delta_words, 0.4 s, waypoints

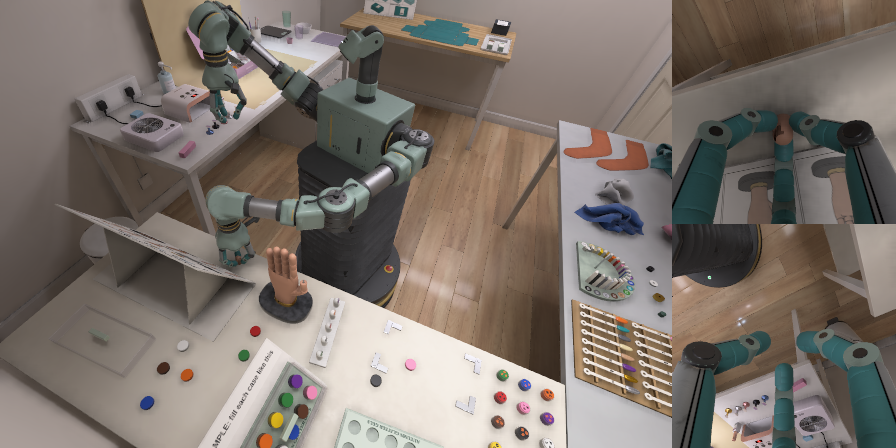R -293 522 909, 1 100 0, -99 1 -15, 28, tips 0 -22 147, 19 11 147, -19 11 146. L -249 824 604, 0 100 0, 98 0 -18, 13, tips 0 14 146, 13 -8 146, -12 -7 146. Base. Camera 844, 4 73 68, 100 -6 0

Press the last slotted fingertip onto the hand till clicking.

R right 0 ccw 1 close 1i500500500m500500500 L right 4 up 51 ccw 1 close 13t500492496i490505494m511506494 B500500500
